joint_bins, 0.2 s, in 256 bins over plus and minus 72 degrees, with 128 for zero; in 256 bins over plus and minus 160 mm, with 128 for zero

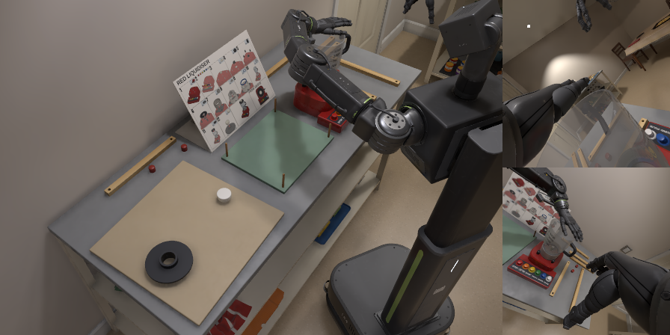R joints 146 52 -110 114 107 -72 42, 449 -154 1286, 0 0 -100, 94 35 0, 81, tips 13 -10 103, 18 88 105, 3 90 105, -11 90 102, -24 88 86. L joints 104 23 -117 52 -1 62 94, 633 44 1139, 3 -46 -89, -4 89 -46, 31, tips 51 -81 68, 22 -121 81, 3 -128 86, -15 -121 82, -33 -103 72. Torso joints 764. Base. Camera -588 881 2051, 62 -25 -74, -40 -92 -1

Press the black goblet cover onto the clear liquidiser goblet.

128 128 128 128 128 128 128 255 128 128 128 128 128 128 128 128 128 128 128 128 128 128 128 132 128 128 127 128 131 132 80 126 126 126 128 128 128 128 128 128 128 128 128 128 128 128 128 128 128 128
